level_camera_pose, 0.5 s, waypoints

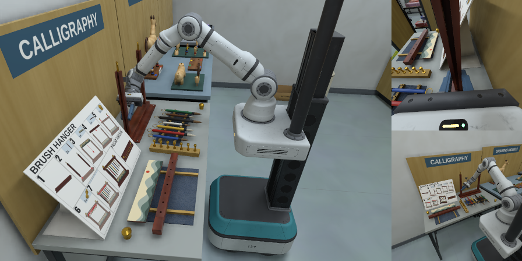R -301 574 948, -6 50 -87, -100 0 7, 21. Base. Camera 687, 1 56 83, 100 -2 0
R425644487494550413400500507021 B500500500

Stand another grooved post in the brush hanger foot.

R425643487494551414400500507061
